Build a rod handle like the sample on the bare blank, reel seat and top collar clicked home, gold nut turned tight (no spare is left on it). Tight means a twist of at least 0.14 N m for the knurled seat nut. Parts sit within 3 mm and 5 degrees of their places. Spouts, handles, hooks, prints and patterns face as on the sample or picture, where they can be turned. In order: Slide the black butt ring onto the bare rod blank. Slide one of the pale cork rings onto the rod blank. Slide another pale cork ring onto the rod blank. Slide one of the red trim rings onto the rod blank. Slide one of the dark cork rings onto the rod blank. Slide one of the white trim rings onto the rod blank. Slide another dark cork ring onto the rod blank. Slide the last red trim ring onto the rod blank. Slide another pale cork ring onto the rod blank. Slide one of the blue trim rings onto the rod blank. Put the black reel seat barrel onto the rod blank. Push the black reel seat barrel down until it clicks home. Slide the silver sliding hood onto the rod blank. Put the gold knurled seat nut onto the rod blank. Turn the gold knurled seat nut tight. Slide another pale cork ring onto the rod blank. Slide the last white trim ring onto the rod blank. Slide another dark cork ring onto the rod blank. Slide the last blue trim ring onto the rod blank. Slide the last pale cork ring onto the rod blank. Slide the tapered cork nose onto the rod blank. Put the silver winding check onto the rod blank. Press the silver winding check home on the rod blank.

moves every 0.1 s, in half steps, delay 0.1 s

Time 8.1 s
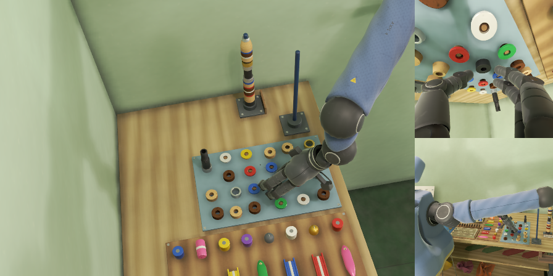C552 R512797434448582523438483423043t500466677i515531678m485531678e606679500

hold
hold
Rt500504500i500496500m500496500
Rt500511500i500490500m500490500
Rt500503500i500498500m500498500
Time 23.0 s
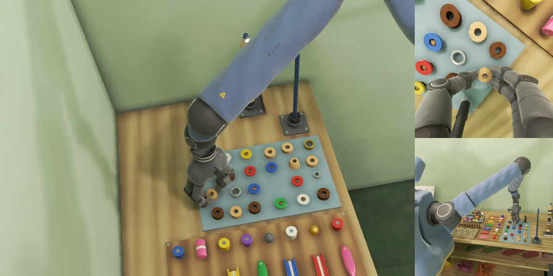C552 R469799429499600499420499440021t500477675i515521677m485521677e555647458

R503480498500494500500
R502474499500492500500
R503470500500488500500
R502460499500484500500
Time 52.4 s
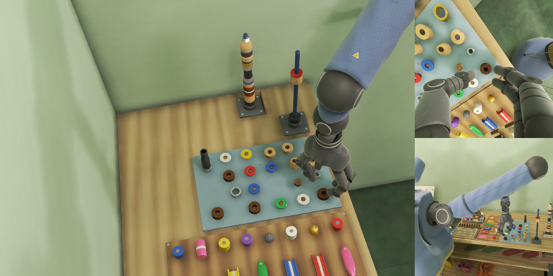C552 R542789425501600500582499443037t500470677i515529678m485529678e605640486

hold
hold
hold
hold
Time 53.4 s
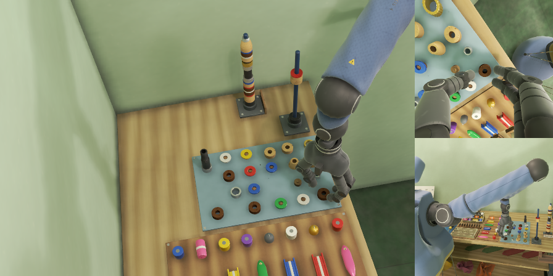C552 R542795425501600499582498443037t500470677i515529678m485529678e602644487

R503522498e486512501
R503514498e492512503
R503506498e498514504
R503506498500500500500t500499500e499512506
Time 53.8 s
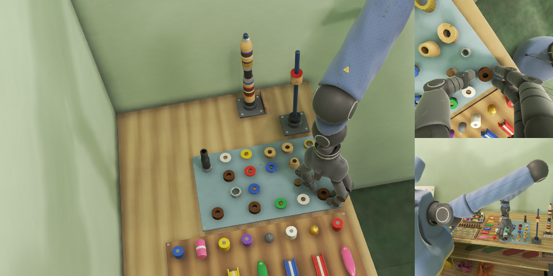C552 R542799425501600499582499443036t500470676i515529678m485529678e600645487

Rt500508500i500491500m500492500e498512504
Rt500502500i500498500m500498500
Rt500508498i500493498m500494498
Rt500514496i500490497m500490497
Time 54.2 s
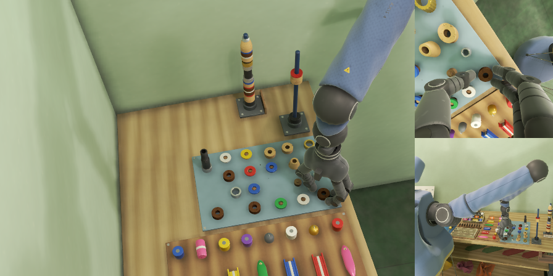C552 R542799425501600500582499443031t500472676i515526678m485525678e599645487

Rt500515496i500489497m500489497
hold
Rt500511497i500491498
Rm500493498
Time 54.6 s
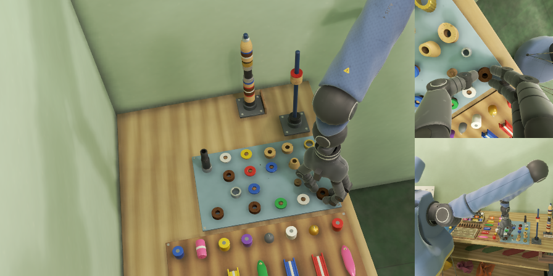C552 R541800425500600500582499443022t500477675i515522677m485520677e599645487

hold
R506502498t500512496
R504500499
R503496498
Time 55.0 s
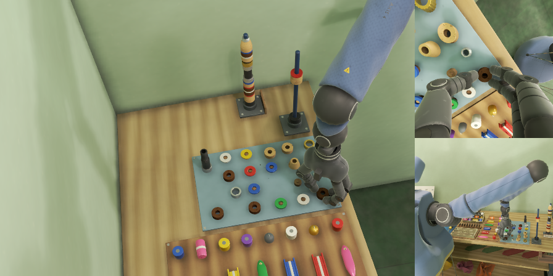C552 R542800425501600499582499443021t500477675i515521677m485521677e600645487

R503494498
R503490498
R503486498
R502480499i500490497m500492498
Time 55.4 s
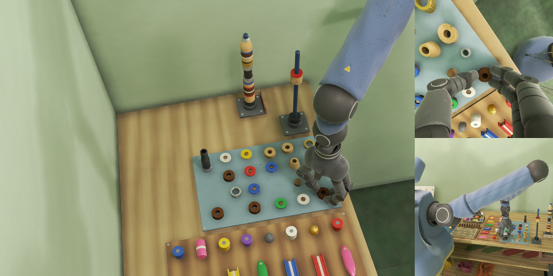C552 R542799425501600499582498443021t500478675i515522677m485521677e600645487

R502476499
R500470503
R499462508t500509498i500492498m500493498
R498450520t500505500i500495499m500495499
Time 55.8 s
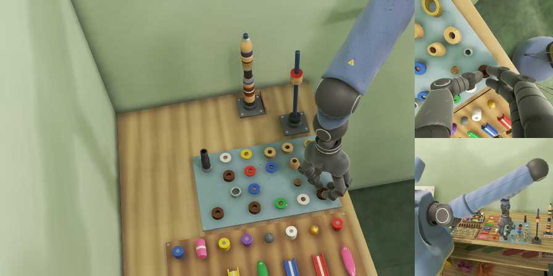C552 R542792426501600499582499443002t500488671i515513675m485513675e605642487

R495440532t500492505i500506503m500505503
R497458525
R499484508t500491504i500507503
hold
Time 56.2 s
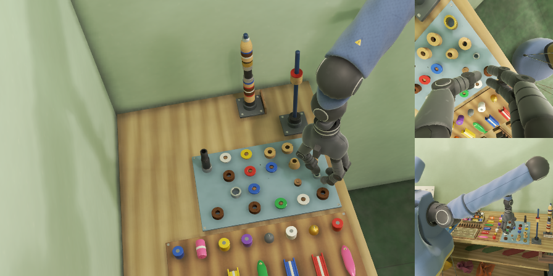C552 R541784431501600499582498443012t500482676i515517677m485517678e612639488

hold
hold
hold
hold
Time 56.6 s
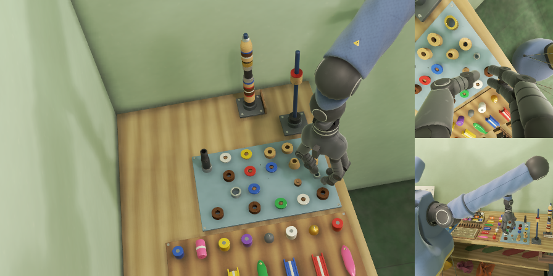C552 R541785431501600499582498443015t500480677i515518678m485518678e612639487

hold
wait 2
R502500486t500495500i500505500m500505500
R503506475t500489500i500511500m500511500
R505518471
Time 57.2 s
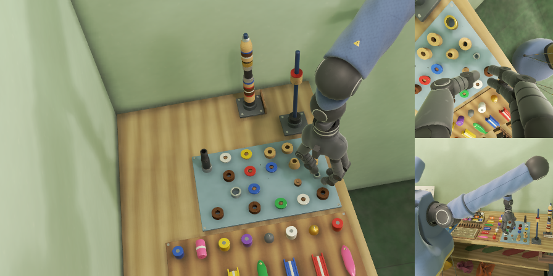C552 R541785430501600499582499443020t500478677i515520678m485520678e609638487

R505528473t500493500
R504526482
R503518490
R502508496i500501500m500501500
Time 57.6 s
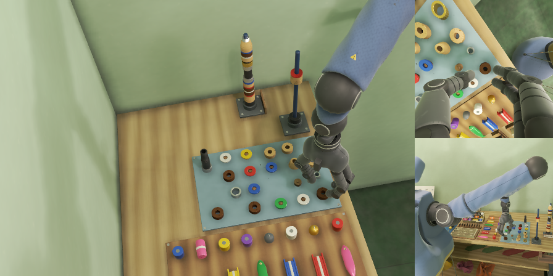C552 R541790425501600499582498443037t500469677i515529678m485529678e605640486

R502500499
hold
hold
hold
